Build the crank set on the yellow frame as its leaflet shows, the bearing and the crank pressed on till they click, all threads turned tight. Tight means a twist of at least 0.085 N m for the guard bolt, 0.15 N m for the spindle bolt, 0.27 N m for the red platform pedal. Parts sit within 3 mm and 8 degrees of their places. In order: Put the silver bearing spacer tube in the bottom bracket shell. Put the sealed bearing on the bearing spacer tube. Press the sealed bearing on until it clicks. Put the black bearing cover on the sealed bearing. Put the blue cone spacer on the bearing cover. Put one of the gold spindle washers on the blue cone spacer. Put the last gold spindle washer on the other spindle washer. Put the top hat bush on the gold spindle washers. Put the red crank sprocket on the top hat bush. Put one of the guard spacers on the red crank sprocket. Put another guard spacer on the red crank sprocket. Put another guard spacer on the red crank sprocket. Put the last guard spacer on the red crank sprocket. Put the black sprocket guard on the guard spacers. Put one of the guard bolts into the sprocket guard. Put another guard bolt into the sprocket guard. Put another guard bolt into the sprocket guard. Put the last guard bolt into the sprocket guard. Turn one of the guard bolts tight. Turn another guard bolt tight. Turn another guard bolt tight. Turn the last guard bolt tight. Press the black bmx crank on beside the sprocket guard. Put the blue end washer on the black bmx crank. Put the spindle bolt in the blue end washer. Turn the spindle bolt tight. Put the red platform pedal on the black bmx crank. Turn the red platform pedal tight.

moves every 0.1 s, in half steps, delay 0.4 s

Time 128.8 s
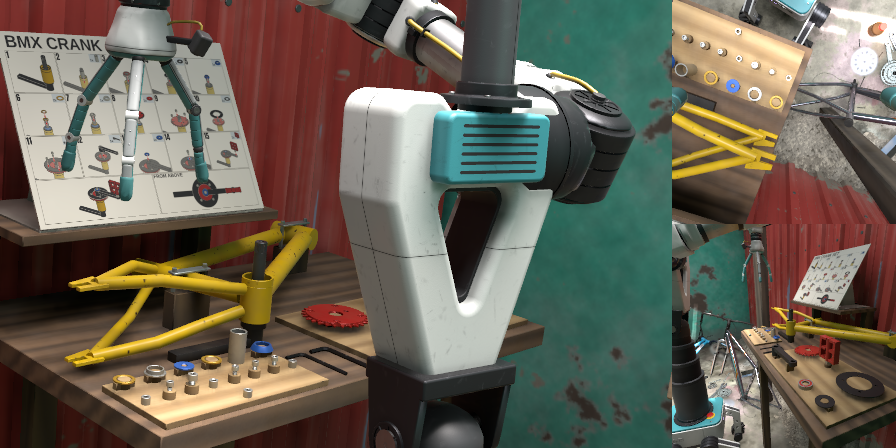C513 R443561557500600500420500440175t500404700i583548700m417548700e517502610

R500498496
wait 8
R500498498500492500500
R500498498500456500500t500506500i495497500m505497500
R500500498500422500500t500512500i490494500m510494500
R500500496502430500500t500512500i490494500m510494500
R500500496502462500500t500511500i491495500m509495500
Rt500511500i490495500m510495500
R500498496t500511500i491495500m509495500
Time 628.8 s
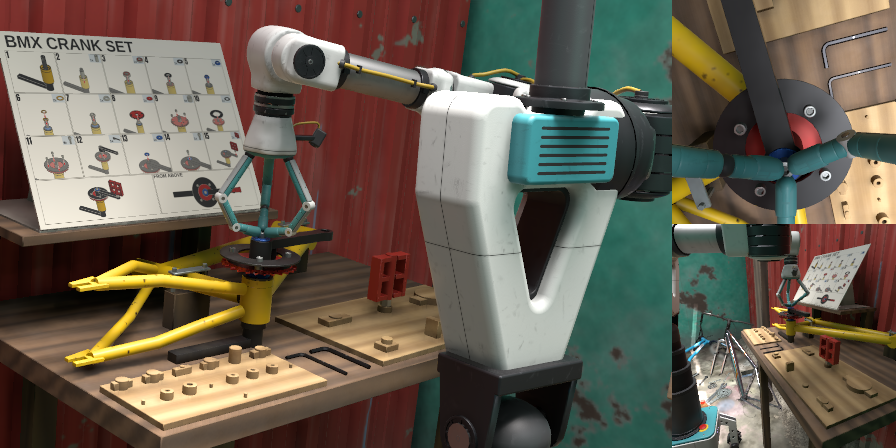C513 R481596621500600500497500400005t500493665i509504666m492506667e570537639

R500498498500586500500
R500498498500586500500e502496500
R500498498500586500500
R500498498500584500500
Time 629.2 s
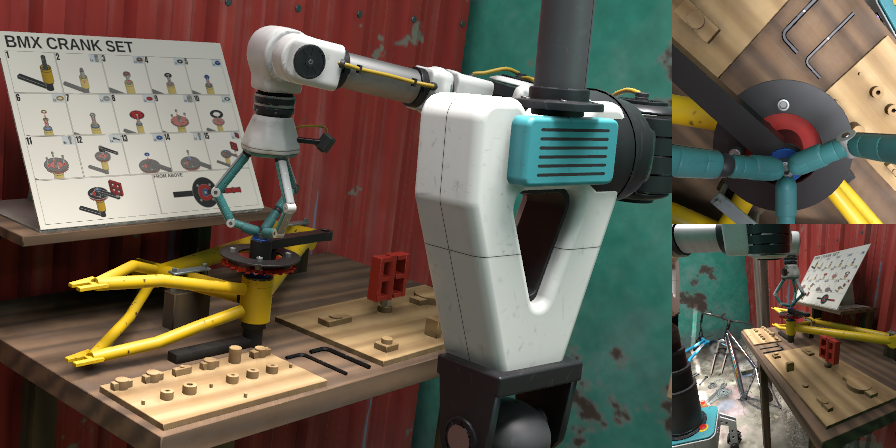C513 R481596621500600500441500419005t500493665i509504667m492506667e570536639

R500498498500582500500t500515492i471491478
R500498498500568500500
R500498498500552500500
R500498498500542500500
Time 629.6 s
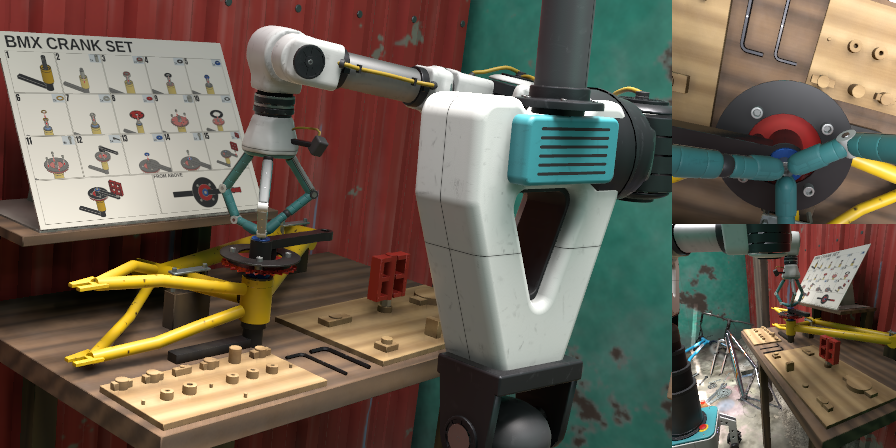C513 R481596621500600500411500455005t500493665i509504667m492506667e570536639

R500498498500538500500
R500498498500536500500e506496502
R500498498500536502500t500514493i470491478m524483478
R500498498500536502500
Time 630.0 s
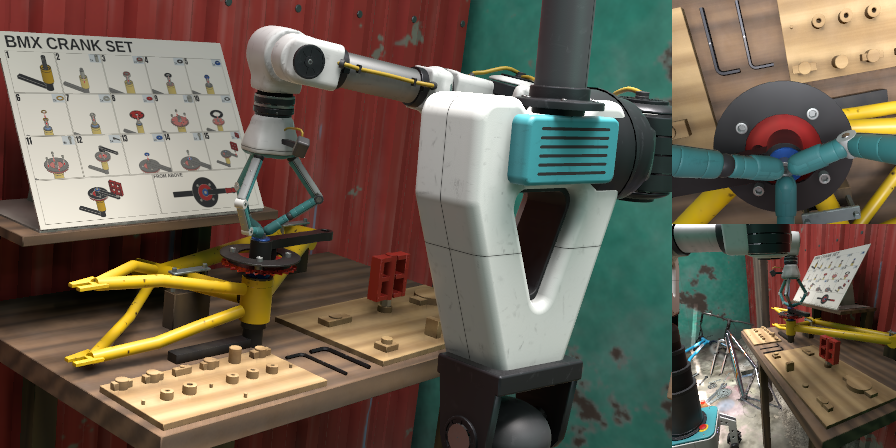C513 R481596621500600500400500497005t500493665i509505666m492506667e570536639

R500498498500536500500
R500498498500536500500
R500498498500538500500
R500498498500538500500
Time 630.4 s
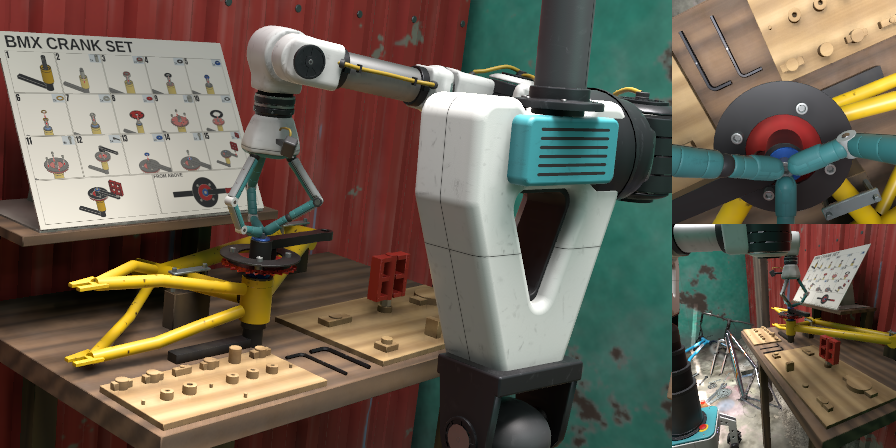C513 R481596621500600500402500520005t500493665i509505667m492506667e570535639

R500498498500536500500t500513494i470492477m524482477
R500498498500536500500
R500498498500536500500
R500498498500538500500
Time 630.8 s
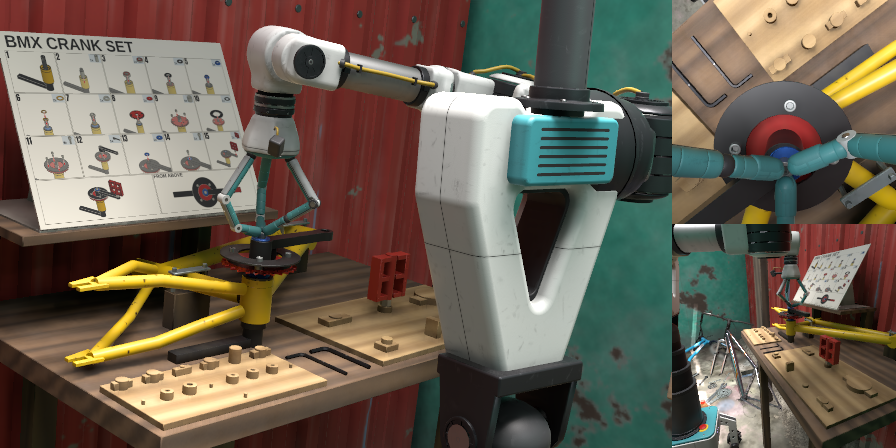C513 R481596621500600500409500543005t500493665i509505667m492506667e570535639

R500498498500534502500
R500498498500524502500
hold
hold
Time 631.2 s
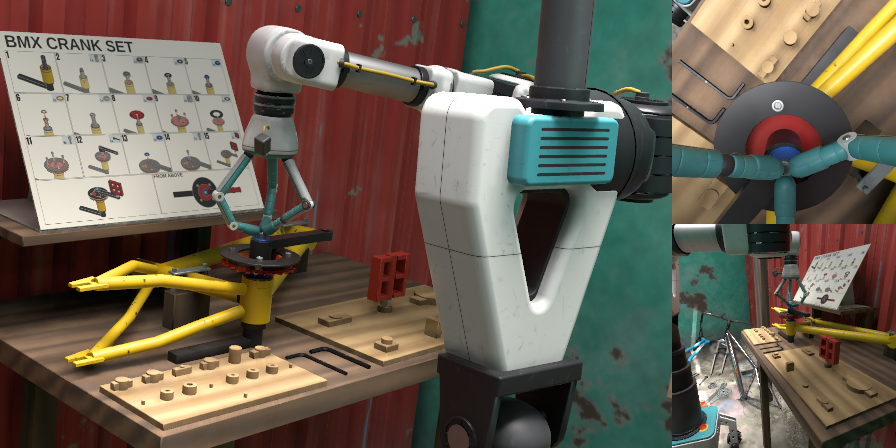C513 R481596621500600500422500562005t500493665i508506666m492505667e570535639

hold
R500498496500512500500m525484476e502494500
R500498496500524500500
R500498496500532500500
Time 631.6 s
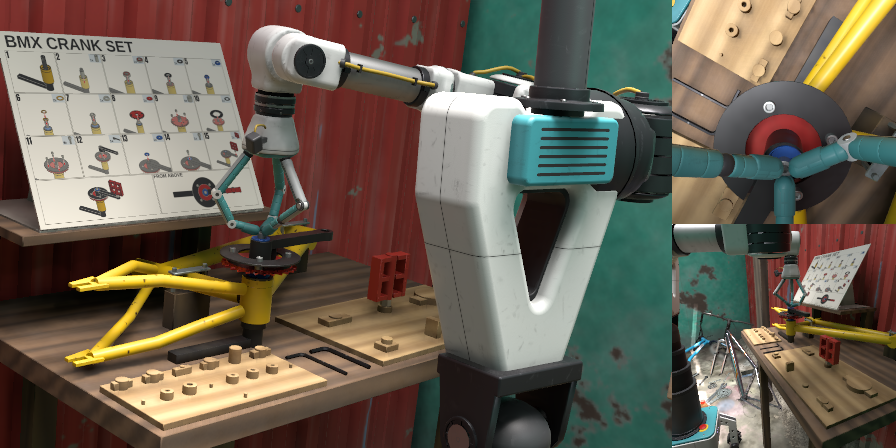C513 R481596621500600500428500570005t500493666i508506666m492505667e570536639

R500498498500532500500
R500498498500532500500
R500498498500534500500
R500498498500534500500
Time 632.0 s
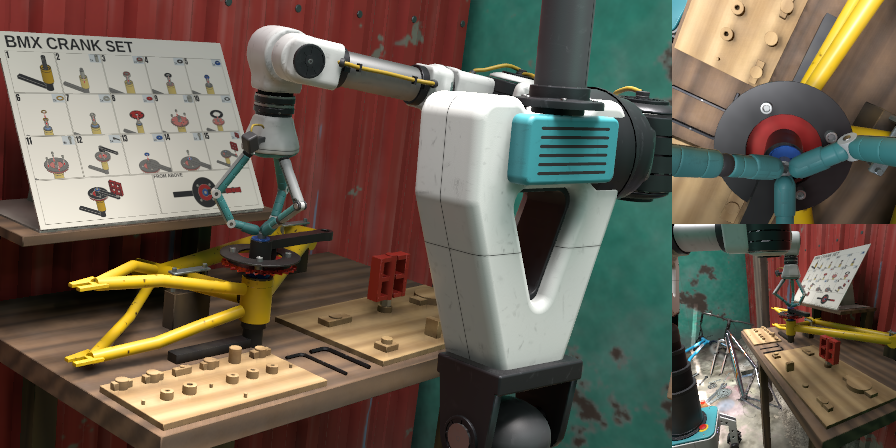C513 R481596621500600500435500576005t500493665i508506666m492505667e570535639

R500498498500534500500t500513494
R500498496502534500500
R500498496502532502500
R500498498500526500500
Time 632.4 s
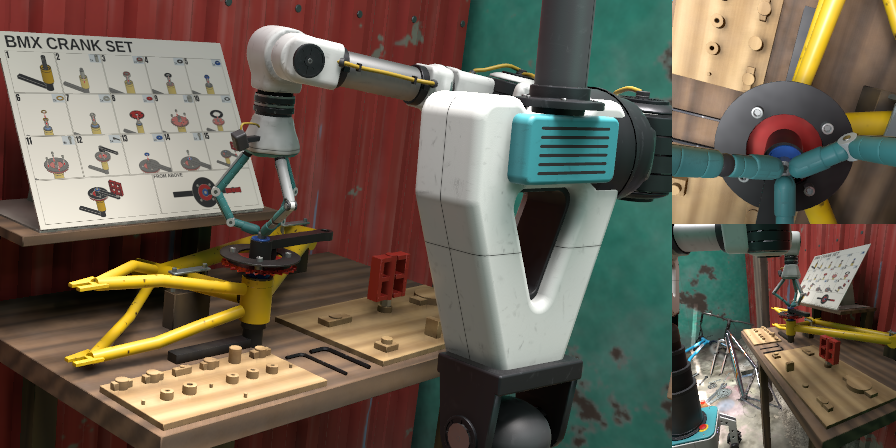C513 R481596621500600500454500589005t500493666i508506666m492505667e570535639

R500498498500520500500
R500498498500514500500
R500498498500498500500
hold
